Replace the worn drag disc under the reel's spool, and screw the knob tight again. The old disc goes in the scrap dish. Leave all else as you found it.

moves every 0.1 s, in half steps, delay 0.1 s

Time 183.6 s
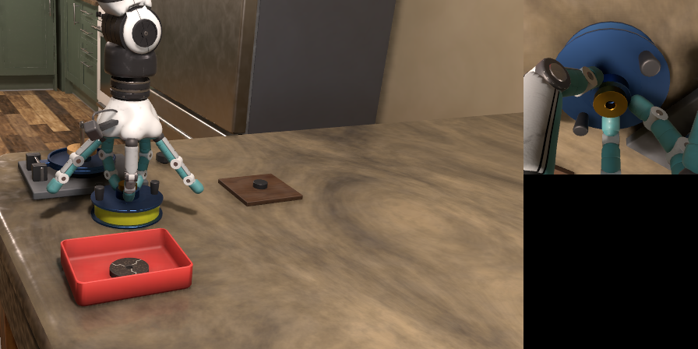C520 R453598475500600500473500596034t500476647i613463629m515520647r485520647l391465633e421443448

Rt500531479i494502505m484477483r517476482l504501503
Rt500531478i494502505m483476482r517475481l504501503
Rt500531478i494502505m483475482l503501502
Ri494502504r517475481
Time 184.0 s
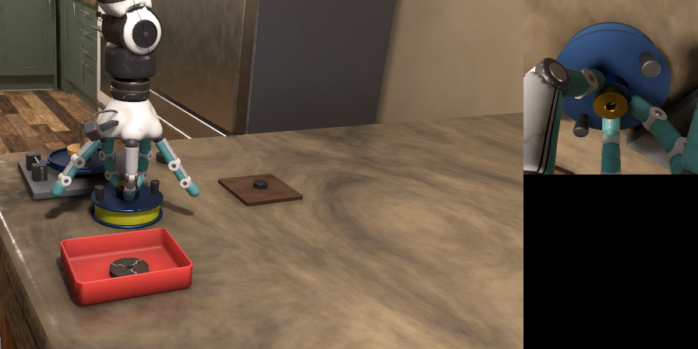C520 R453598475500600500473500596030t500478645i607465634m513519646r486520646l398467639e421443448

Ri494502504
Ri494502504l498500499
Ri494502504
Ri493502504m484475482
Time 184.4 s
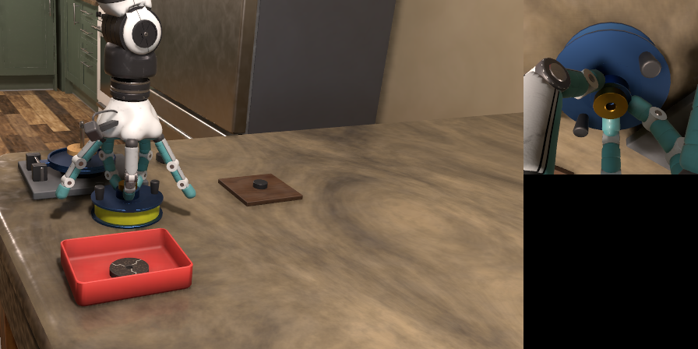C520 R453598475500600500473500596030t500478645i599467639m513519646r486520646l403468642e421443448

Ri493502504
Ri494502503
R498496496
hold
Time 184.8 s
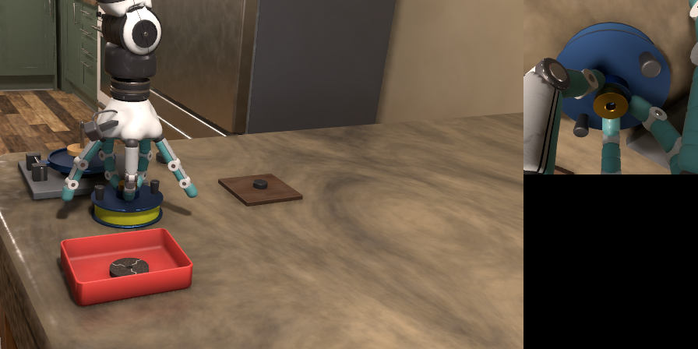C520 R453598475500600500473500596030t500478645i592470644m513519646r486520646l400468640e421443448

R500496498
hold
hold
R498486498
R498470498
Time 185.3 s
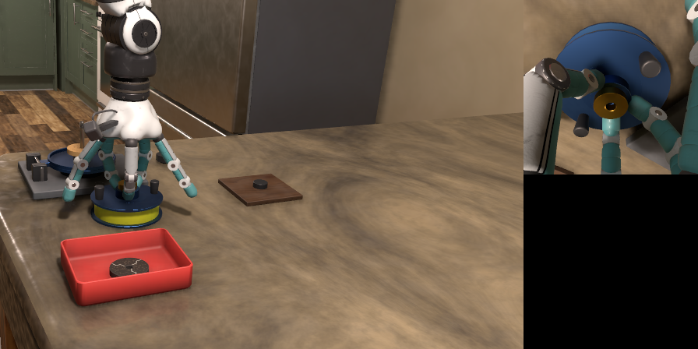C520 R452598475499600500473500596030t500478645i590470645m513519646r486520646l400468640e421442447

R496446502
R490424508
R478412520
R469412535
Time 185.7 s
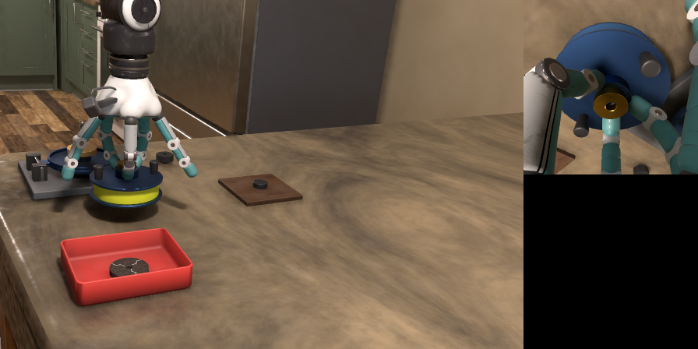C520 R451588477500600500473500596030t500478645i590470645m513519646r486520646l400468640e415436443

R461420547
R453430555
R447442563
R443452567
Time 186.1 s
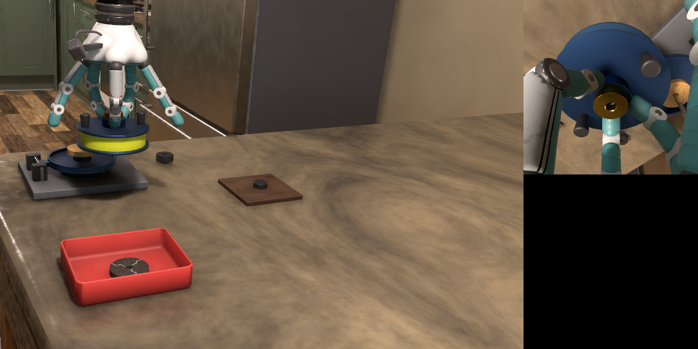C520 R443570487500600500473500596030t500478645i590470645m513519646r486520646l400468640e402428439

R443468567
R445484565
R455500553
R467512539
